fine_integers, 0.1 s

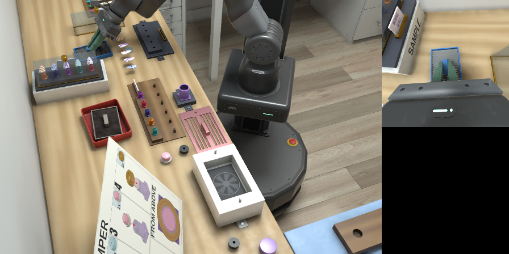R 162 -584 33, 43 -53 -73, -78 -63 0, 11. Camera 1238 26 932, -65 -15 -74, -24 97 1
16198,-58391,3251,23968,-11456,9526,1059

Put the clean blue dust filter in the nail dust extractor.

16235,-58366,3683,23963,-11457,9533,0
